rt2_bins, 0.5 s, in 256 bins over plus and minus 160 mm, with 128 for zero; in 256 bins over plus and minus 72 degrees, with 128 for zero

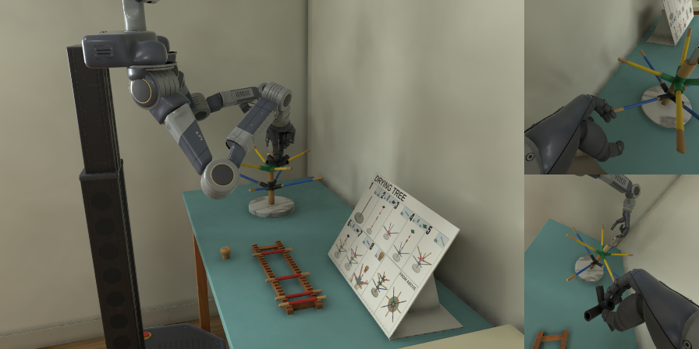R 438 -76 300, -1 1 -100, 33 95 0, 16, tips 15 29 124, 24 59 126, 6 61 125, -10 43 56, -22 42 51. L 523 395 203, -31 -19 -93, -86 48 19, 43, tips 15 -18 125, 24 -76 125, 6 -76 125, -10 -40 66, -21 -39 60. Base. Camera 158 -1484 718, 15 94 -32, 99 -17 -3

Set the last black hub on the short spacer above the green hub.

0 136 216 151 128 128 151 251 128 128 128 128 128 128 128 128 128 128 128 128 128 128 128 128 128 128 128 128 128 141 128 128 128 128 128 128 128 128 128 128 128 128 128 128 128 128 128 128
